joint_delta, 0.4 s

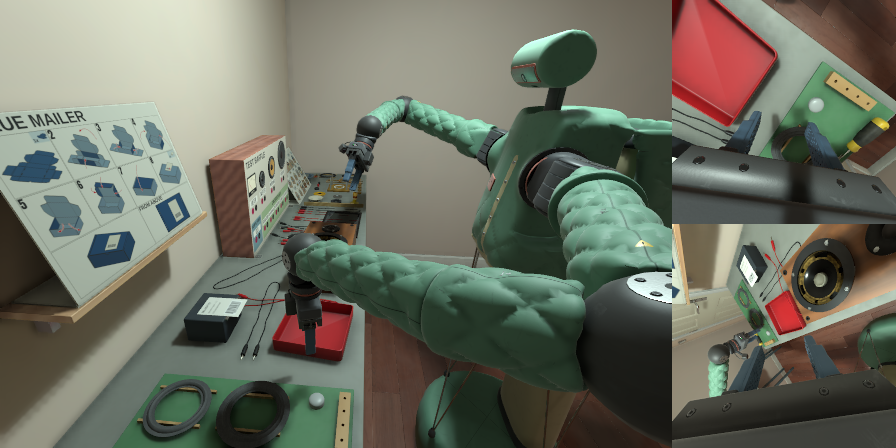R joints 110 55 -102 135 -88 45 -76, 590 -52 1155, 24 61 -75, -27 -70 -66, 56. L joints 103 72 -117 120 -94 75 -112, 631 414 930, 0 -1 -100, -36 93 -1, 62. Torso joints 693. Base. Camera 495 952 1443, 13 -91 -40, -99 -14 1

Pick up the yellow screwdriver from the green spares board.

R498495503498502498497500 L477570509447491499300500 B500500500
